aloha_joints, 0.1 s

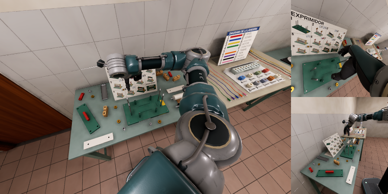R joints 78 63 -78 125 54 -116 118, 458 -282 333, 0 -2 -100, 42 -91 2, 79, tips 15 0 124, 24 93 125, 6 94 125, -10 40 66, -21 39 60. Torso joints 835. Base. Head -44 53. Camera 107 -56 748, 43 -41 -80, -69 -72 0
[1.366, 1.096, -1.361, 2.190, 0.935, -2.020, 2.064, 0.82, 0.015, 0.000, 0.124, 0.024, 0.093, 0.125, 0.006, 0.094, 0.125, -0.010, 0.040, 0.066, -0.021, 0.039, 0.060, 0.835, 0.000, 0.000, 0.000, -0.761, 0.931]

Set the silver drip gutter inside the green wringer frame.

[1.365, 1.094, -1.361, 2.184, 0.933, -2.016, 2.060, 0.82, 0.015, 0.000, 0.124, 0.024, 0.093, 0.125, 0.006, 0.094, 0.125, -0.010, 0.040, 0.066, -0.021, 0.039, 0.059, 0.835, 0.005, 0.000, 0.003, -0.760, 0.931]
